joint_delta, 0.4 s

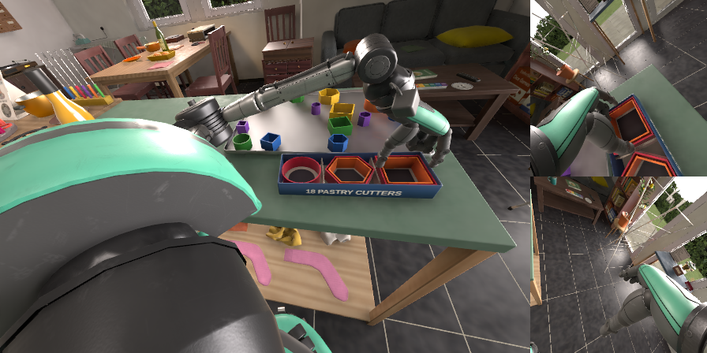R joints 133 56 -70 96 -90 107 -141, 462 -259 366, -1 0 -100, 100 0 -1, 96, tips 15 -12 123, 21 106 124, 4 106 125, -13 107 122, -28 104 102. L joints 67 64 -47 118 81 -71 6, 492 181 56, -1 -1 -100, -75 66 0, 57, tips 14 2 124, 15 -95 125, 7 -43 68, -10 -41 59, -22 -40 54. Torso joints 208. Base. Head 57 40. Camera 119 71 353, 30 64 -70, 83 -54 -14

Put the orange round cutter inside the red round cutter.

R500499500499500500500500 L530486513450515468484501t501500500i500500500m500499506r500501506l501501504 B500500500 E499500
